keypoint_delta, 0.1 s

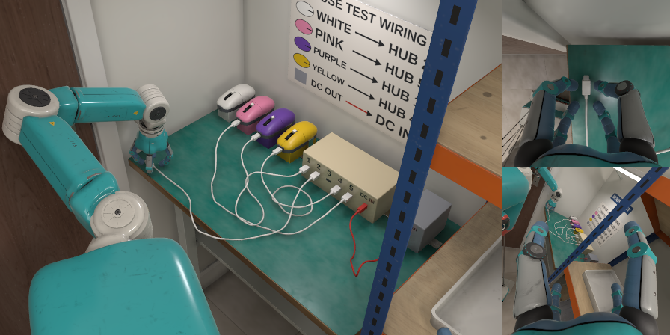R 206 632 315, -17 15 97, 98 9 16, 126, tips 0 -73 123, 72 0 123, 0 72 123, -72 0 123. L -264 992 1091, -14 98 15, 3 -14 99, 35, tips 0 24 123, 25 0 123, 0 -24 123, -24 0 123. Base. Camera 1011, 0 68 73, 100 0 0

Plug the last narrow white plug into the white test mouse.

R500500500 L500504500500499504499501495i499500501m500500500r499500500 B500500500
